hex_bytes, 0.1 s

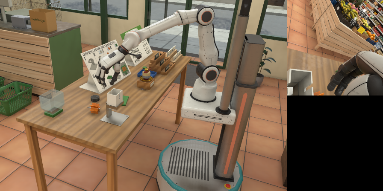R -180 645 1346, -14 99 8, -86 -8 -51, 27, tips 21 40 177, 34 88 178, 9 88 178, -14 57 94, -31 55 85. Base. Camera 851, 2 47 88, 100 -4 0

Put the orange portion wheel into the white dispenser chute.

7A68168368398488DBD6980080080080681880680081480D7F47FF7FF8057FA80C800800800
